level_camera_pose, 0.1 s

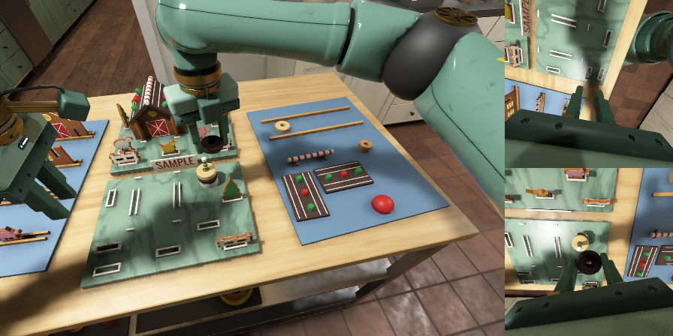R -80 308 337, 1 100 0, 89 0 45, 42. L -267 274 177, -1 100 0, 20 0 -98, 23. Base. Head -12 49. Camera 454, 0 75 66, 100 0 0
R480577334501600500589500545042 L433568294499600500520500402023 B500500500 E500500

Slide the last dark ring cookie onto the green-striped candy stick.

R475582335500600500589500545040
